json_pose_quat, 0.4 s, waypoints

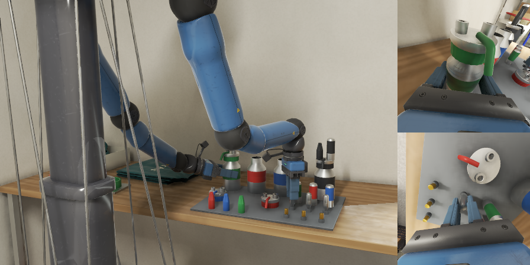R 522 -319 900, -1 0 -100, 80 60 0, 21. L 649 -29 916, 65 -71 -26, -74 -68 1, 71. Base. Camera -775 -730 1338, 85 51 -16, 51 -86 -3
{"right": {"position": [0.522, -0.319, 0.900], "rotation": [0.002, -0.446, -0.895, 0.001], "gripper": 0.021}, "left": {"position": [0.649, -0.029, 0.916], "rotation": [0.248, 0.728, -0.317, 0.556], "gripper": 0.071}, "base": [0.000, 0.000, 0.000]}

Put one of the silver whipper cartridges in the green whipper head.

{"right": {"position": [0.521, -0.319, 0.906], "rotation": [-0.001, -0.446, -0.895, 0.001], "gripper": 0.008}, "left": {"position": [0.650, -0.029, 0.917], "rotation": [0.248, 0.727, -0.317, 0.556], "gripper": 0.060}, "base": [-0.001, -0.001, 0.000]}
